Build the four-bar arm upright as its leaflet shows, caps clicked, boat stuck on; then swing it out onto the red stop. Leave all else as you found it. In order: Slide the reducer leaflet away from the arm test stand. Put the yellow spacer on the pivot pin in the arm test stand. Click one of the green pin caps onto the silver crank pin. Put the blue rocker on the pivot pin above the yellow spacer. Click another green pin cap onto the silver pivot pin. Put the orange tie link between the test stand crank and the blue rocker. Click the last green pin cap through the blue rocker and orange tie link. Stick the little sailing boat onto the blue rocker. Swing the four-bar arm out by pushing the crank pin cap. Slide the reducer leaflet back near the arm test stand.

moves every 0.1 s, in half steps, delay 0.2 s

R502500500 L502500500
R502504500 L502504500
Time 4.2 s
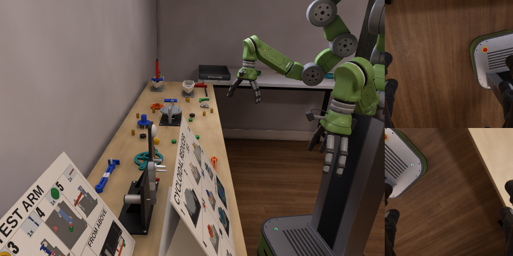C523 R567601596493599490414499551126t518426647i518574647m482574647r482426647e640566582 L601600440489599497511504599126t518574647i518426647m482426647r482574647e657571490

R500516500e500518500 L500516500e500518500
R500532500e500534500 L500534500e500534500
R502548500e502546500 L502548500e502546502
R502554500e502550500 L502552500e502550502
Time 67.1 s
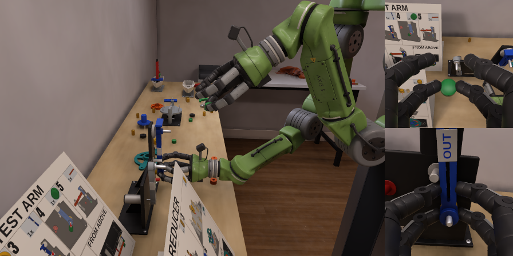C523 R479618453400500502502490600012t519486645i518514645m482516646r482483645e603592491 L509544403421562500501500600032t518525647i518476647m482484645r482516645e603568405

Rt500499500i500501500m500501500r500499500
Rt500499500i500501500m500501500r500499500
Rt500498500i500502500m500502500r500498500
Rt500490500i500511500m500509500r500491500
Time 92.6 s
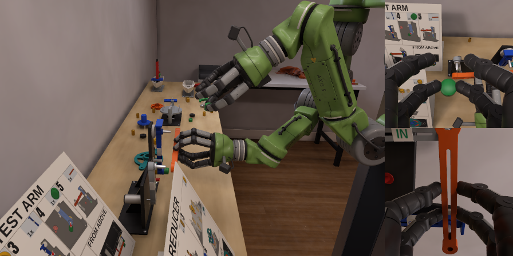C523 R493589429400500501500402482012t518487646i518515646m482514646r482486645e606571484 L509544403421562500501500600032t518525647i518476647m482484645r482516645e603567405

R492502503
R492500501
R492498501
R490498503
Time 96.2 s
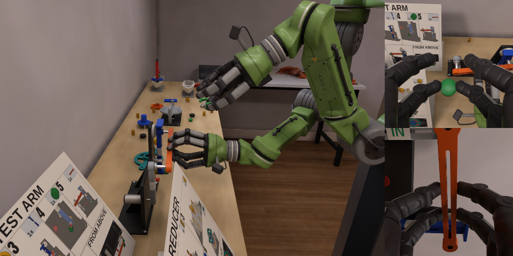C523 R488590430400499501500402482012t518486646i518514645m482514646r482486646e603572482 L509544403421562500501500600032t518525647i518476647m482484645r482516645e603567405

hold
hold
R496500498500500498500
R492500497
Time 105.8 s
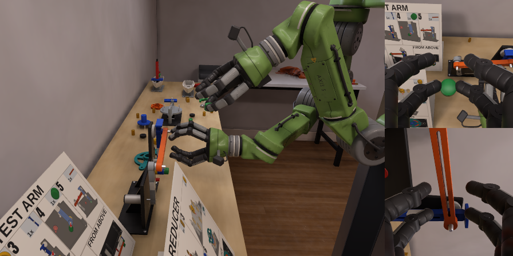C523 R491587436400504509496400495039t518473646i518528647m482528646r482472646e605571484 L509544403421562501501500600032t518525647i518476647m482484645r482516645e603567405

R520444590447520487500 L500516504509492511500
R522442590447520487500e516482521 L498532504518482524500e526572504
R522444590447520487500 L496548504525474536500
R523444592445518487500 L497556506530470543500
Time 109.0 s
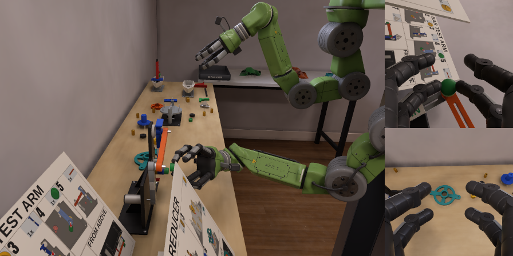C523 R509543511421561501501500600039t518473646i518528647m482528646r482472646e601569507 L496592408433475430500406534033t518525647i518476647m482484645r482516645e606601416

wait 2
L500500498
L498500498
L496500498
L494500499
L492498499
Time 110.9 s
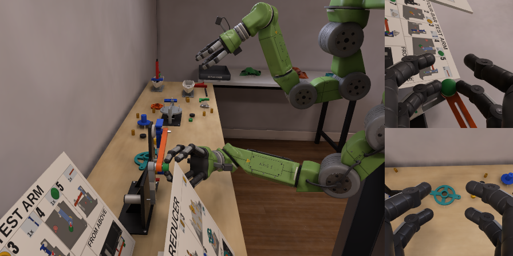C523 R510543511421561501501500600039t518473646i518528647m482528646r482472646e601569507 L491592408433475430500406534033t518525647i518476647m482484645r482516645e601600417

hold
L498500498
L496500498
L494500499
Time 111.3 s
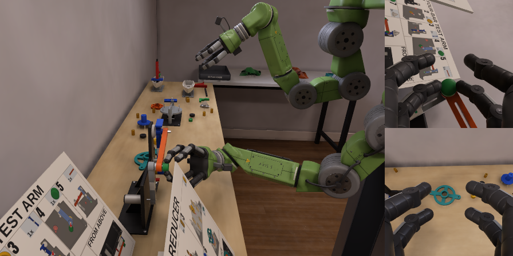C523 R510543511421561501501500600039t518473646i518528647m482528646r482472646e601569507 L491592408433475430500406534033t518525647i518476647m482484645r482516645e601600417

L492498499
L492498499
L492500499
L492500499
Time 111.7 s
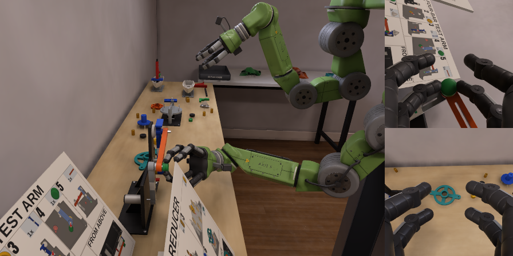C523 R510543511421561501501500600039t518473646i518528647m482528646r482472646e601569507 L490592408433475430500406534033t518525647i518476647m482484645r482516645e601599418

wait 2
Lm500509497r500490497
Lm500501500r500499500
Lt500501500i500499500m500499500r500501500
L496498498500500502500t500502500i500498500m500499500r500501500
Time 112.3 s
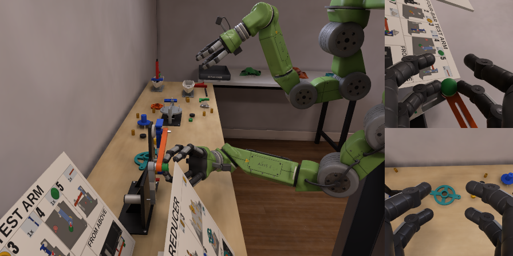C523 R510543511421561501501500600039t518473646i518528647m482528646r482472646e601569507 L490592408433475430500406534033t518525647i518476647m482484645r482517645e600599418

Lt500503500i500497500m500498500r500502500
Lt500504500i500496500m500498500r500502500
Lt500502500m500496500r500503500
Li500499500m500496500r500504500
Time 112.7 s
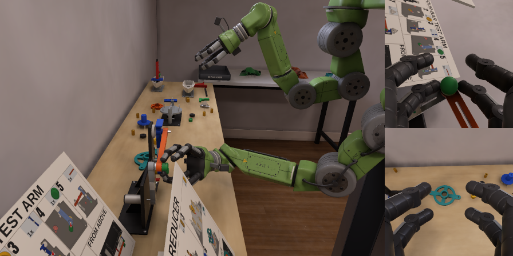C523 R509543511421561501501500600039t518473646i518528647m482528646r482472646e601569507 L489592408433475430501406534037t518527647i518474647m482482645r482519646e600599418

L502500500m500493501r500506501
Lm500494501r500506501
Lm500495501
Lr500503500
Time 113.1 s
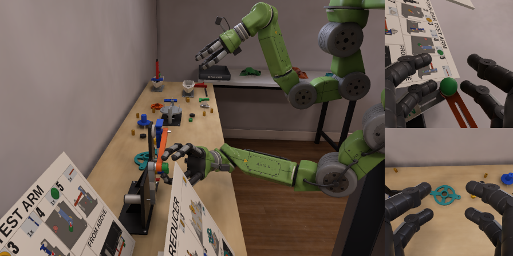C523 R509543511421561501501500600039t518473646i518528647m482528646r482472646e601569507 L489592408433474430501406534041t518529647i518472647m482477646r482524646e600599418

L516498499500500498500m500498500
L542496498
L552484495491508489500m500499500
L539462492477520472500
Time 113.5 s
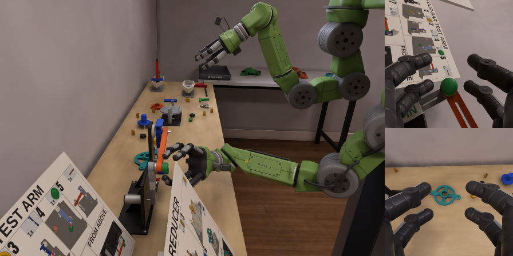C523 R509543511421561501501500600039t518473646i518528647m482528646r482472646e601569507 L491592408433475430500406534040t518529647i518472647m482473646r482528647e601599417

L527446489470528461500
L521438490466532457500
L517442492468530461500
L514454495475524468500
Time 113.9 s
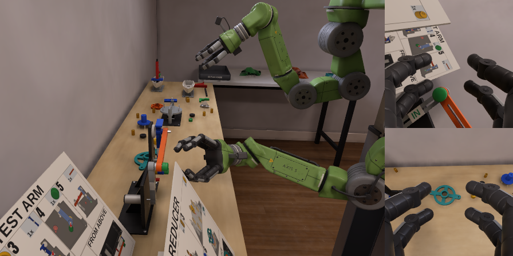C523 R510543511421561501501500600039t518473646i518528647m482528646r482472646e601569507 L498584407419482445486414549040t518529647i518472647m482472646r482528646e616602410

L512464495480520476500
L510468495482518478500
L512468495482518478500
L512466495482516478500
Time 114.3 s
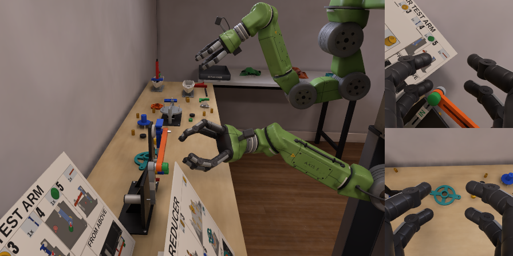C523 R509543511421561501501500600039t518473646i518528647m482528646r482472646e601569507 L500575406408493462478429567040t518529647i518472647m482472646r482528646e627600405

L512466495482516478500
L510466495482518478500
L510468495484518477500
L510468497484516477500
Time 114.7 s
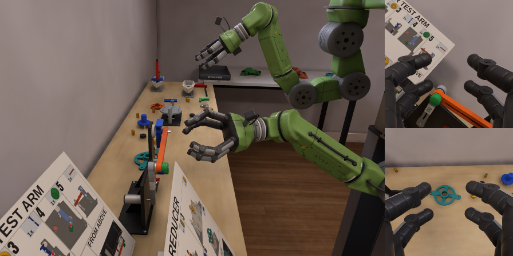C523 R509543511421561501501500600039t518473646i518528647m482528646r482472646e601569507 L502569405404505474476442578040t518529647i518472647m482472646r482528646e631597404

L510468497482516476500
L510466497482518476500
L510460495477520472500
L513448493470526463500
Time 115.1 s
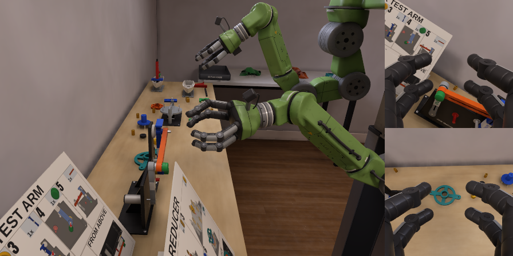C523 R509543511421561501501500600039t518473646i518528647m482528646r482472646e601569507 L503562405403519484478457587040t518529647i518472647m482472646r482528646e630592405

L515438493466532457500
L516436495466534455500
L514440495468530457500
L514448495475524464500e419430491
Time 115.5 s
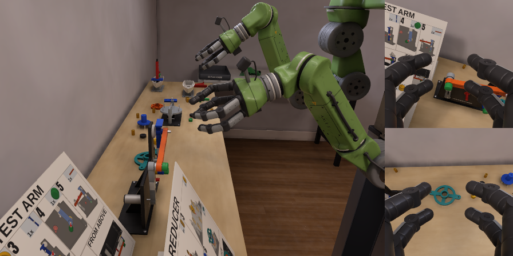C523 R509543511421561501501500600039t518473646i518528647m482528646r482472646e601569507 L506552404409542496488482598040t518529647i518472647m482472646r482528646e618583406

Re498500500 L512464497484516475500e441452493
L506482499493508489500e470478497
Le490494499
hold
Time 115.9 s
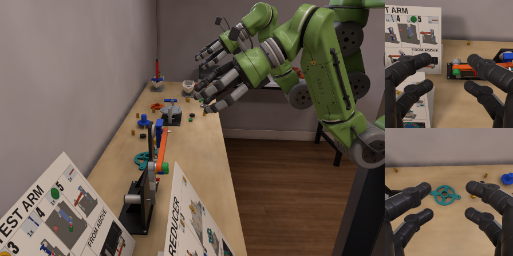C523 R509543511421561501501500600039t518473646i518528647m482528646r482472646e601569507 L508544403420560501501499600040t518529647i518472647m482472646r482528646e603569405

hold
B500499500
B500495500
L502500502 B500489500
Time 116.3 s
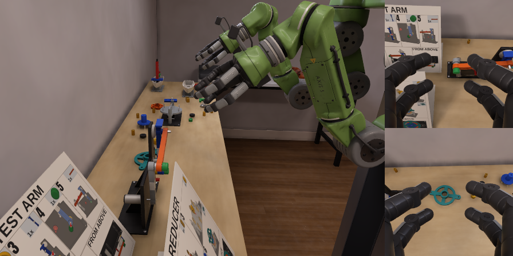C523 R510543511421561501501500600039t518473646i518528647m482528646r482472646e601569507 L508544403421561501501500600040t518529647i518472647m482472646r482528646e602569405

B500483500
B500478500
B500472500
B500467500
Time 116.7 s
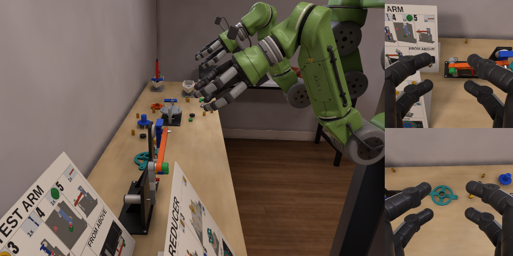C523 R509543515421561501501499600039t518473646i518528647m482528646r482472646e601569511 L508544407421561502501499600040t518529647i518472647m482472646r482528646e602569409

B500461500
B500457499
B500453499
B500449500
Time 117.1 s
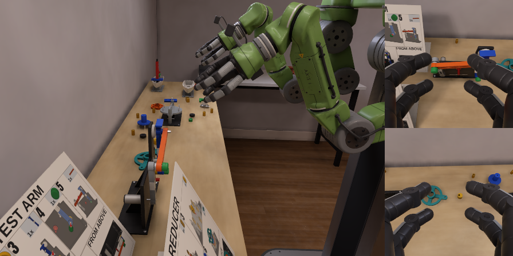C523 R510543531421561501502500600039t518473646i518528647m482528646r482472646e601569525 L508544422421561502502499600040t518529647i518472647m482472646r482528646e602569422

B500444500
B499441500
B499438500
B500436500
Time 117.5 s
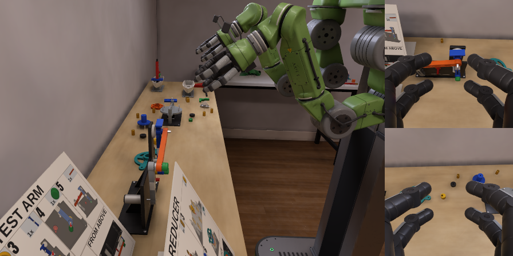C523 R510543553421561502502500600039t518473646i518528647m482528646r482472646e601569546 L509544445421561502502499600040t518529647i518472647m482472646r482528646e602569444

B500434499
B500433499
B500431500
B500430500
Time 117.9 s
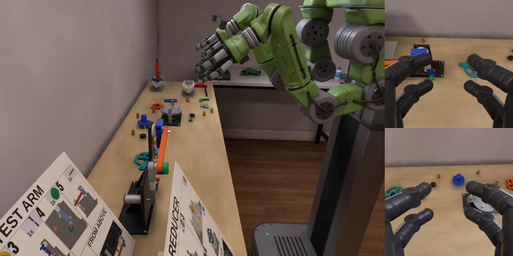C523 R511543581421561502502500600039t518473646i518528647m482528646r482472646e602569573 L509544473421561502502500600040t518529647i518472647m482472646r482528646e603569471

B500430499
B500431499
B500431500
B499433500
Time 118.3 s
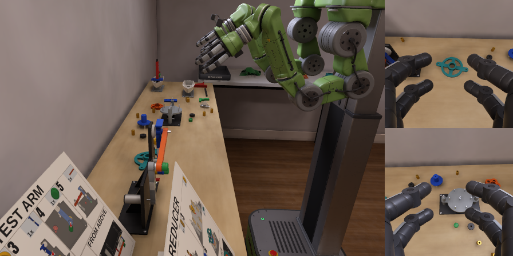C523 R511543611421561502502500600039t518473646i518528647m482528646r482472646e602569603 L509544503421561502502500600040t518529647i518472647m482472646r482528646e603569501

B499434500
B500437499
B500440500
B500443500
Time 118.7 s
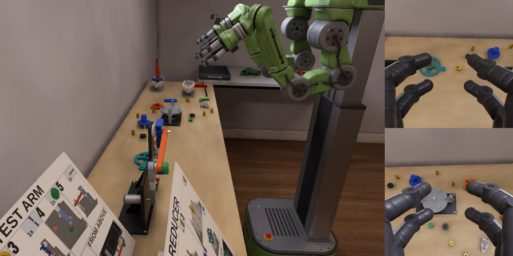C523 R512543640421561502502500600039t518473646i518528647m482528646r482472646e603569631 L510544532421561502502500600040t518529647i518472647m482472646r482528646e604569529

B500446500
B500450499
B500454499
B500459500
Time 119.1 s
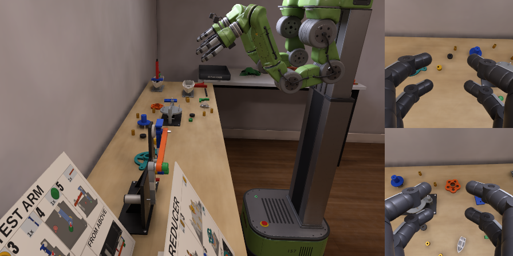C523 R513543664421561502502500600039t518473646i518528647m482528646r482472646e604569656 L511544556421561502502500600040t518529647i518472647m482472646r482528646e604569554

B500464500
B500470500
B500475500
B500480500
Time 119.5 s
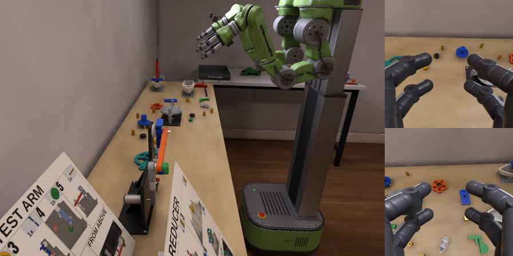C523 R513543681421561502502500600039t518473646i518528647m482528646r482472646e604569674 L511544573421561502502500600040t518529647i518472647m482472646r482528646e604569572

B500485500
B500491500
hold
hold
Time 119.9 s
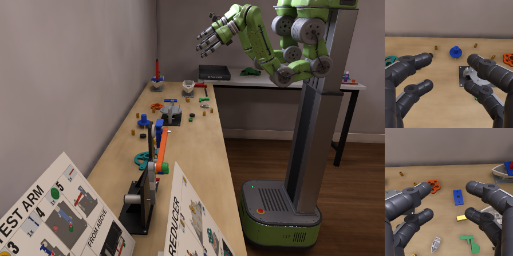C523 R513543689421561502502500600039t518473646i518528647m482528646r482472646e604569683 L511544581421561502502500600040t518529647i518472647m482472646r482528646e605569581

hold
hold
hold
hold
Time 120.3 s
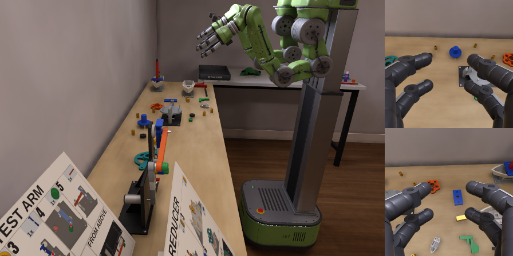C523 R513543688421561502502500600039t518473646i518528647m482528646r482472646e604569684 L511544580421561502502500600040t518529647i518472647m482472646r482528646e605569582

L499522512
L496546520
L495568529500500498500
L493580533
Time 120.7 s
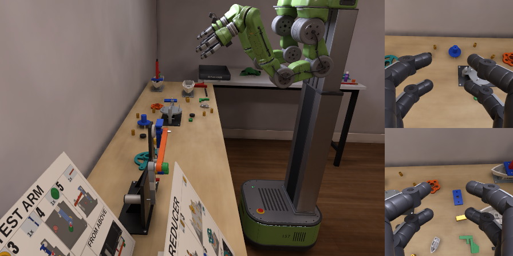C523 R513543689421561502502500600039t518473646i518528647m482528646r482472646e604569684 L511547582421561502502500600040t518529647i518472647m482472646r482528646e605570582

L491588537500500498500
L492588539500500498500
L492590541500500498500
L492592541500500498500
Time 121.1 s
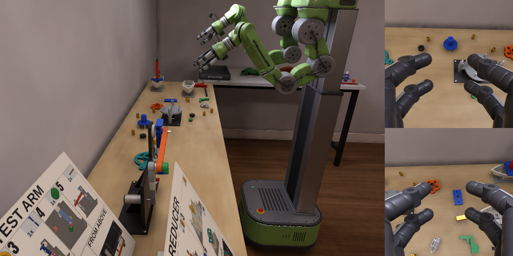C523 R513543688421561502502500600039t518473646i518528647m482528646r482472646e604569684 L509564589422562502502500600040t518529647i518472647m482472646r482528646e611578584

L492592539500500498500
L492590539500502498500
L492590539500502498500
L492590539500500498500
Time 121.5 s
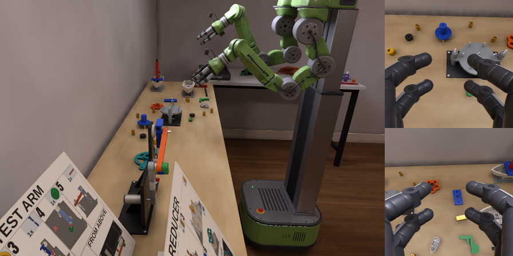C523 R513543689421561502502500600039t518473646i518528647m482528646r482472646e604569684 L506584598423564501502500600040t518529647i518472647m482472646r482528646e617585585

L492590539502500498500
L492590539
L491586535500500498500
Re502500500 L493578529e498522502
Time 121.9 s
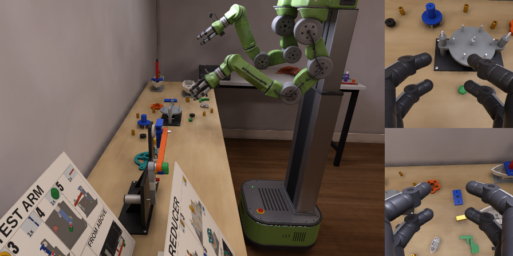C523 R513543689421561502502500600039t518473646i518528647m482528646r482472646e604569684 L504604606424566501502500600040t518529647i518472647m482472646r482528646e620590585

L494564517
L494550505
L498526500
hold
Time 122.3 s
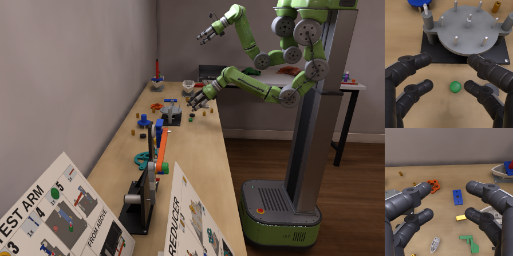C523 R513543689421561502502500600039t518473646i518528647m482528646r482472646e605569684 L502619611425566501502500600040t518529647i518472647m482472646r482528646e620594585

hold
hold
L502484504500508500500
L503472508500516500500
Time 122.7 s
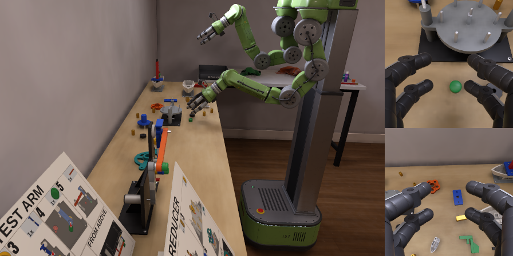C523 R513543689421561502502500600039t518473646i518528647m482528646r482472646e605569684 L502622611425566501502500600040t518529647i518472647m482472646r482528646e620595585

L503474512500522500500
L503490514500526500500
L501512510500518500500
L496526504
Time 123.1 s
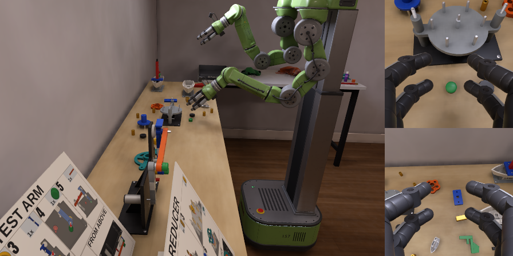C523 R513543689421561502502500600039t518473646i518528647m482528646r482472646e605569684 L502618614426566510514500599040t518529647i518472647m482472646r482528646e620594585

L498522502
hold
hold
hold
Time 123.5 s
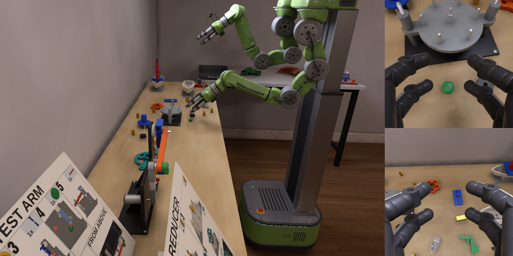C523 R513543689421561502502500600039t518473646i518528647m482528646r482472646e605569684 L502622615426566514519500598040t518529647i518472647m482472646r482528646e621595585

L498518498t500497500i500503500m500502500r500497500
L494538499t500496499i500506499m500505499r500494499
L494548501t500486496i500520494m500520494r500480494
L494546501t500498500i500503500m500502500r500497500
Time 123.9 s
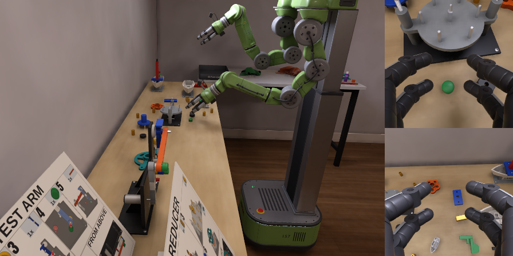C523 R513543689421561502502500600039t518473646i518528647m482528646r482472646e605569684 L501625615426566514519501598038t518527647i518473647m482473646r482527646e621595585

L496540500t500490497i500513496m500513496r500487496
L498530500t500506502i500491503m500491503r500509503
L498514500502500502500
Lt500507502m500490503r500511503
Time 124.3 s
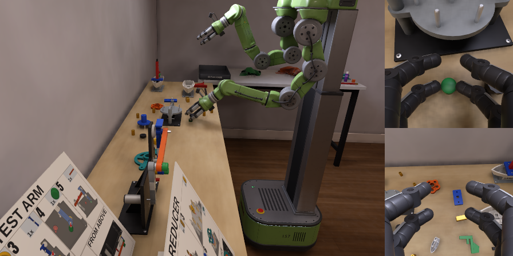C523 R513543689421561502502500600039t518473646i518528647m482528646r482472646e605569684 L500634615426566514519500598016t518518644i518485644m482485644r482515644e620597585

L502500500500500500500
L502498500r500502500
hold
Lm500501500
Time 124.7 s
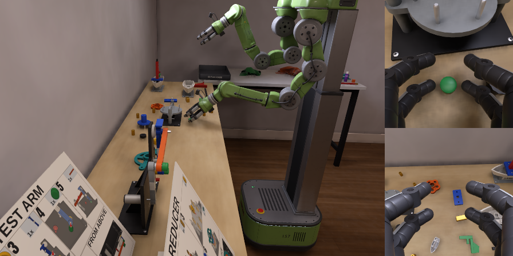C523 R513543689421561502502500600039t518473646i518528647m482528646r482472646e605569684 L500635615426566515519500598032t518525646i518476647m482475646r482525646e620597585

hold
hold
L500498498
L498498498
Lm500499500
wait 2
Lm500512500r500490501
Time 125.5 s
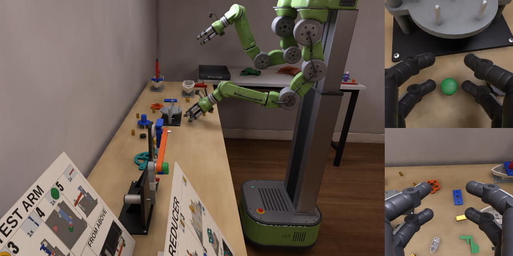C523 R513543689421561502502500600039t518473646i518528647m482528646r482472646e605569684 L499635615426566515519500598033t518525646i518476647m482475646r482525646e619597585

Lm500516496r500484496
Lm500517495r500483495
Lm500517493r500482493
Lm500518492r500482492
hold
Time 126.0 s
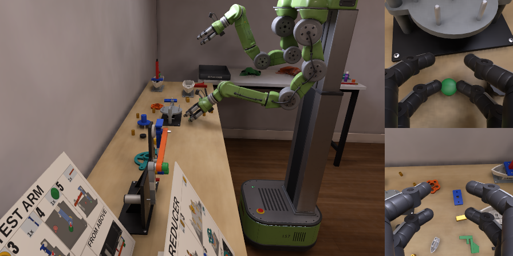C523 R513543689421561502502500600039t518473646i518528647m482528646r482472646e605569684 L499635615426566515519500598033t518525646i518476647m482484645r482517646e620597585

hold
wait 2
R507524491500504500500t500495500i500504500m500504500r500496500 L502474500
R511554485500510500500 L504446498
R516576478500514500500 L507424487500498500500
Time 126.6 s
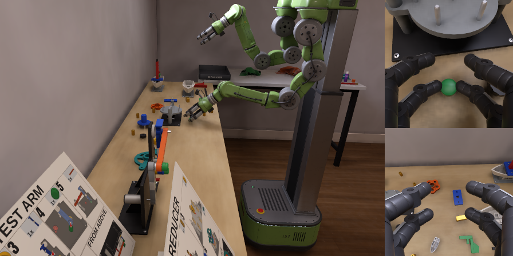C523 R513543689421561502502500600040t518472646i518528647m482528646r482472646e605569684 L499635615426566515519500598033t518525646i518476647m482485645r482516645e619597585

R518590474500516498500 L510412477500496502500
R520598472500516498500 L515406468500496502500
R520600472500516498500 L517406462500494502500
R518602472500518498500 L516406460500494502500
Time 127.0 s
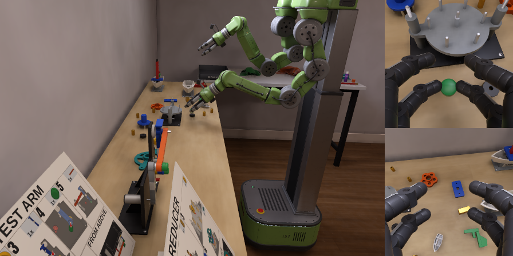C523 R516561684422562510513500599048t518468646i518531647m482532646r482468646e614578681 L501618612425565513518500598033t518525646i518476647m482485645r482516645e620595585

R518602472500518498500 L515406462500494500500
R518602472500518500500 L515406462500494500500
R518602472498518500500 L516406460500494502500
R519602470498518498500 L516404460500494502500
